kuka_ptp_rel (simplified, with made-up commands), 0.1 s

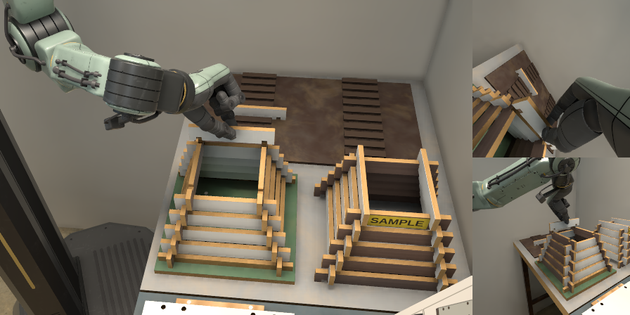R joints 69 -3 114 55 -110 -118, 359 -247 213, 48 -17 -86, 50 86 10, 0, tips 19 45 148, 22 68 150, 8 54 76, -13 51 67. Torso joints 835. Base. Camera 160 -864 818, 22 65 -73, 94 -34 -2

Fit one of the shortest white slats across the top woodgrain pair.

PTP_REL {A1 -0.08, A2 -0.11, A3 -0.49, A4 -0.19, A5 0.40, A6 -0.47}
